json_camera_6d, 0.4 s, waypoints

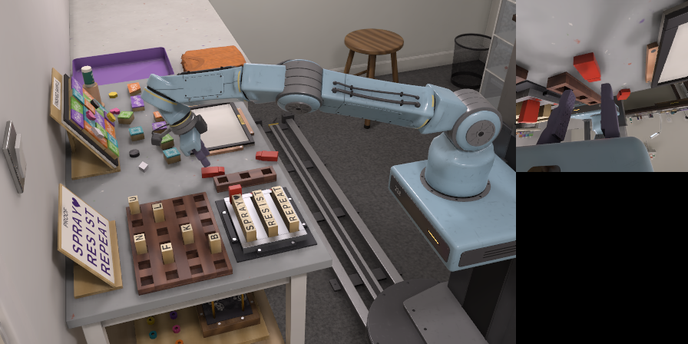R -134 -49 1371, 45 69 56, -10 -58 81, 37. Base. Camera 794, -3 -81 -58
{"arm": {"position": [-0.134, -0.049, 1.371], "rotation": [-0.885, 0.425, 0.192, -0.104, -0.580, 0.808], "gripper": 0.037}, "base": [0.000, 0.000, 0.000]}

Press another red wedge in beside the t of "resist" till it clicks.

{"arm": {"position": [-0.134, -0.042, 1.376], "rotation": [-0.884, 0.427, 0.191, -0.103, -0.576, 0.811], "gripper": 0.037}, "base": [0.000, 0.000, 0.000]}
